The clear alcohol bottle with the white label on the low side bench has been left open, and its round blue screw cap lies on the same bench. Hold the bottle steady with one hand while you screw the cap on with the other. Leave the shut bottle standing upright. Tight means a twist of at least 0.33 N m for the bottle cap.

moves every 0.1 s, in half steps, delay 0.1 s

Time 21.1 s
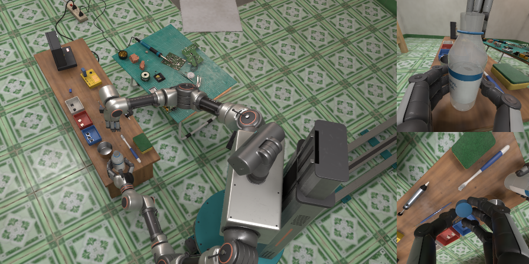C558 R430886498500600501508501400024t500481644i523517646m500523646r477503645e513843514 L436906456461518590592500540048t500536645i523473646m500471646r477471646e507886334

R509450452500410498500
R510456448500410498500e490454510
R512464444500412498500e490452510
R514470440498412500500
R514476434498410500500e486472496
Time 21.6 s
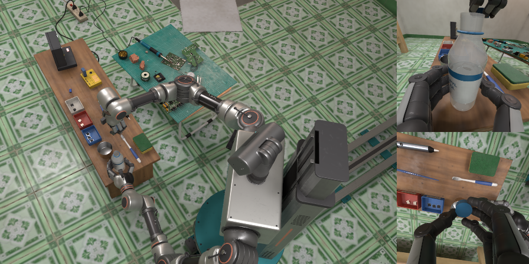C558 R433874483500600501581501442024t500481644i523517646m500523646r477503645e511832516 L436906456461518590592500540048t500536645i523473646m500471646r477471646e507886334

R514484430500410498500e486468494
R514490426500414498500e484482486
R516500426498422498500e485494482
R516508430498432500500
R512510444498448500500
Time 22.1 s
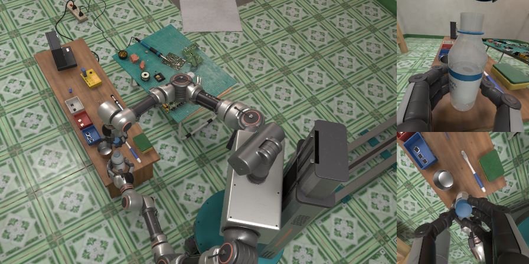C558 R437871463500600501598500519024t500481644i523517646m500523646r477503645e506827512 L436906456461518590592500540048t500536645i523473646m500471646r477471646e507886334

R507510460500466500500
R505506478500484500500
hold
R500500500498500500500
hold
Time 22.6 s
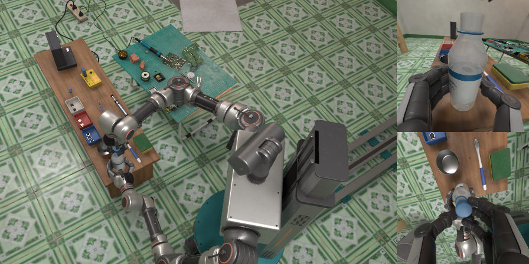C558 R438873456500600500591500541024t500481644i523517646m500523646r477503645e504828509 L436906456461518590592500540048t500536645i523473646m500471646r477471646e507886334

hold
R498504500
R496508498
R496510494
R496510494
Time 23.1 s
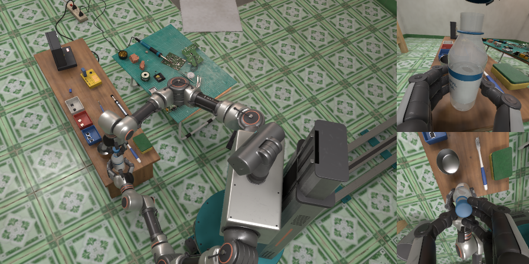C558 R438874456500600500591500540024t500481644i523517646m500523646r477503645e504828509 L436906456461518590592500540048t500536645i523473646m500471646r477471646e507886334

R498510496
R498510498
R500510498
R500510498
R500512500
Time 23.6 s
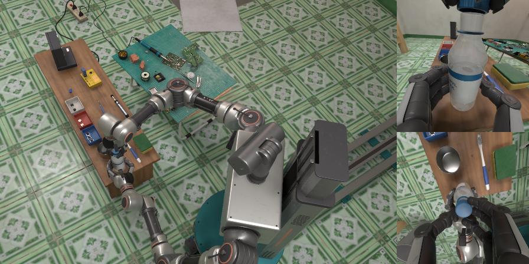C558 R437876455500600500591500540024t500481644i523517646m500523646r477503645e504830508 L436906456461518590592500540048t500536645i523473646m500471646r477471646e507886334

R500512500
R500510502
R500510500
R500508500
hold
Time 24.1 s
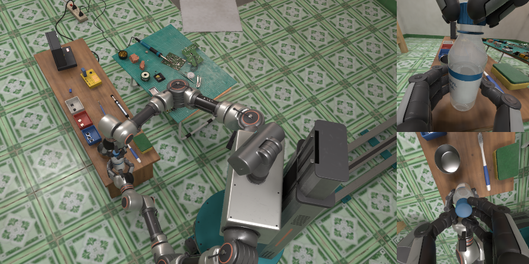C558 R437879455500600500591500540024t500481644i523517646m500522646r477503645e504831508 L436906456461518590592500540048t500536645i523472646m500471646r477471646e506886334

hold
R498504500500518500500t500515495i500490497m500489497r500496498
R496504500500538500500t500524489i500485494m500483495r500491495
R494504500500560500500t500525488i500484494m500482494r500491495
R494504502500578500500i500483494m500481494
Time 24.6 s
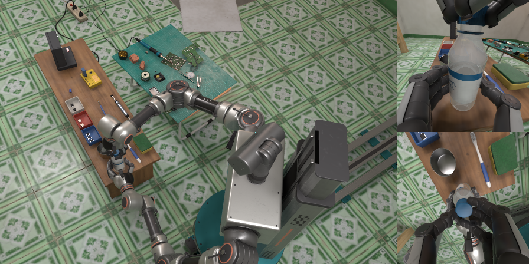C558 R437879455500600500598500521023t500482644i523517646m500523646r477497642e504832507 L436906456461518590592500540048t500536645i523472647m500470646r477471647e506886334

R492504504500594500500 Lt500470491m500516496
R492504504500604500500r500499500
R494504506500606500500t500523489
R496506508500606502500
R498506508500608502500e504508502
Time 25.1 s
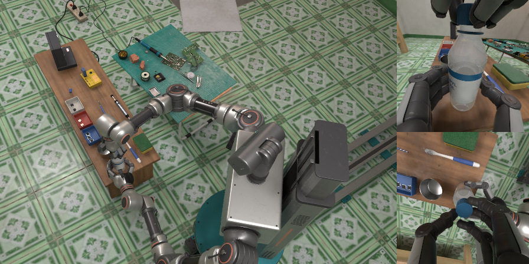C558 R435880456501600500576500434022t500483644i523517646m500523646r477493640e503835505 L436906456461518590592500540048t500536645i523472647m500470646r477471647e506886334

R498506508500608500500e502492508
R500506510500608500500e504496508
R502506508500608500500
R504506508500608500500e506506506
R506508506502606500500e506496510
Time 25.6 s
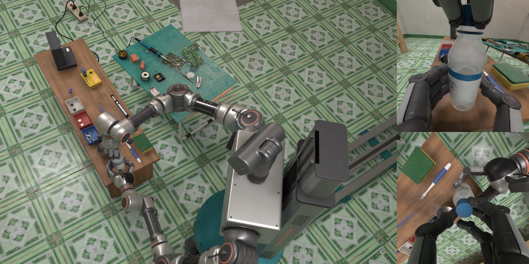C558 R435880458501600499483499402022t500483644i523517646m500523646r477493640e504836506 L436906456461518590592500539048t500536644i523472647m500470646r477471647e506886334

R508508504502606500500e506506506
R508508504500608500500e508512504
R508508504500608500500e504498508
R508508500500608500500e504500506
R508508498500608498500e506514500
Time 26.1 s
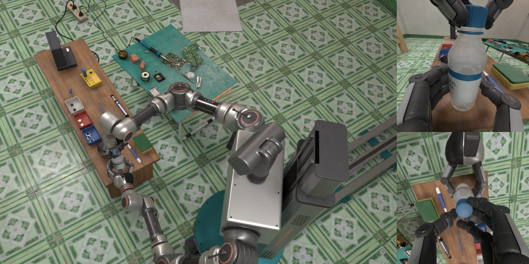C558 R437880459499600499407499463022t500483644i523517646m500523646r477493640e506836508 L436906456461518590592500539048t500536644i523472647m500470646r477471647e506886334

R508508496500606498500e502500502
R506508494500606498500e502496504
R506508494500602498500e500506498
R504508494500588498500e502512496
R502508494500574498500e498496500
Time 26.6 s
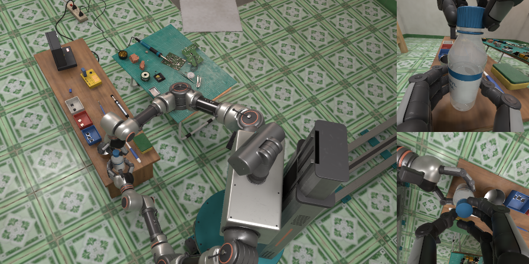C558 R439880458499600499418500557022t500483644i523517646m500523646r477493640e507837509 L436906456461518590592500539048t500536644i523472647m500470646r477471647e506886334

R502508496500560498500e498490502
R502508496500550498500
R500508496500540500500
R500508498500534500500
R500508498500530498500
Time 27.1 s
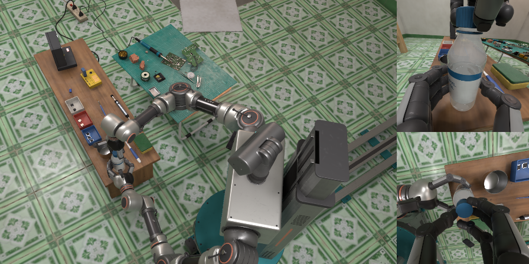C558 R439880457499600500454499589022t500483644i523516646m500523646r477493640e507837508 L436906456462518591592500539048t500536644i523472647m500470646r477470647e506885334

R500508498500526498500
R500508498500524498500m500480493 Li500517495m500517495
R500508498498524498500
R500508500498520498500
R500508500500514498500
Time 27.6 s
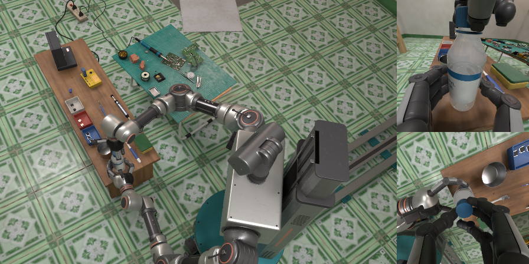C558 R439880456499600500475500597022t500483644i523516646m500523646r477493640e506838507 L437906456462518591592500538048t500535644i523472647m500470647r477470647e505885334

R500508500500512498500
R500508500500512498500
R500508500500512498500
R500508500500512498500
R500508500500512498500
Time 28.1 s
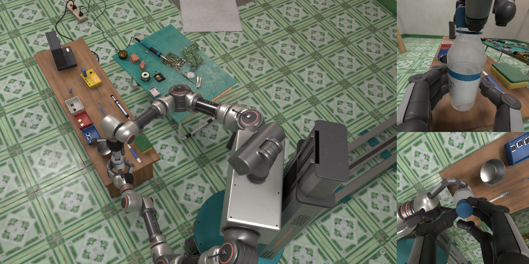C558 R439880456499600500482499598022t500483644i523516646m500523646r477493640e506839507 L437906456463518591592500538048t500535644i523472647m500470647r477470647e505885333

R500508500498512498500
R500508500498512500500
R500508500500512500500
R500508500500512498500
R500508500500512498500t500522490i500484494m500479493
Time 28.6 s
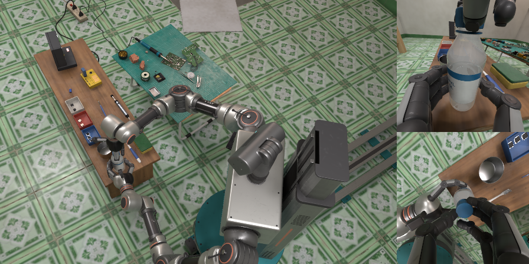C558 R439880456498600500488499599022t500483644i523516646m500523646r477493640e506839507 L437906456463518591593500538048t500535644i523472647m500470647r477470647e505885333

R500508500498512498500
R500508500498512498500
R500508500500512498500
R500508500500514498500
R500508500498514498500
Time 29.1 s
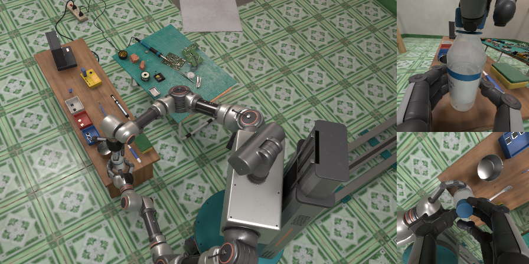C558 R439880456499600500496499600022t500483644i523516646m500523646r477493640e506840506 L437906456463518591593500538048t500535644i523472647m500470647r477470647e505885333

R500508500498512498500 Lt500472492i500518494m500518494r500519494
hold
R502506500
hold
hold
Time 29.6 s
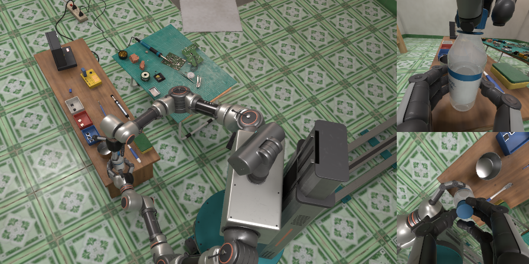C558 R438880456499600500501500600023t500483644i523514645m500524646r477493640e506840506 L437906456462518591592501539048t500536644i523472647m500470646r477470647e506885334

R500500500500500500500
hold
hold
hold
R500504500500498498500t500514495i500492497m500486496 Lt500482497i500510498m500511498r500511498
